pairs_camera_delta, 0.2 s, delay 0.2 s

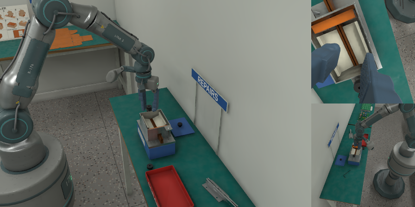R -45 15 1298, 3 85 52, -94 -16 32, 35. Base. Camera 898, -3 -85 -53

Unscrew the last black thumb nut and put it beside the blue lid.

position x=+1 y=-27 z=+81 rotation rx=+0.9 ry=+15.2 rz=+8.8 | base forward=+0 left=+0 turn_left=+0.0
